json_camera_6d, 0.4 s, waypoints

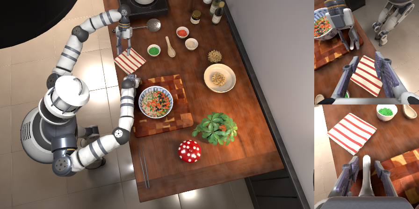R -140 -159 1463, 7 -26 96, 99 14 -3, 44. L -195 -313 1391, -9 81 58, -96 -23 17, 43. Camera 1382, 2 -35 -94
{"right": {"position": [-0.140, -0.159, 1.463], "rotation": [0.132, -0.955, -0.265, 0.989, 0.145, -0.029], "gripper": 0.044}, "left": {"position": [-0.195, -0.313, 1.391], "rotation": [-0.276, 0.543, -0.793, -0.957, -0.230, 0.175], "gripper": 0.043}}

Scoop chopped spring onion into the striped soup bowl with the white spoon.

{"right": {"position": [-0.139, -0.151, 1.380], "rotation": [0.131, -0.959, -0.253, 0.988, 0.146, -0.041], "gripper": 0.044}, "left": {"position": [-0.182, -0.297, 1.392], "rotation": [-0.245, 0.536, -0.808, -0.965, -0.213, 0.152], "gripper": 0.043}}
